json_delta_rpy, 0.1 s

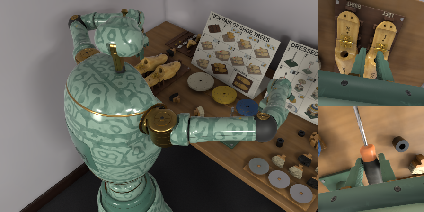R 550 -351 916, -5 -1 -100, 2 -100 0, 31. L 374 319 1021, 0 0 -100, -10 99 0, 21. Base. Camera -345 -805 1982, 41 57 -71, 77 -63 -6

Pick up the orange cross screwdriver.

{"right": {"position": {"x": -1.8, "y": 9.3, "z": 21.1}, "rotation": {"roll": -0.1, "pitch": 0.8, "yaw": -1.8}, "grip": 0.18}}
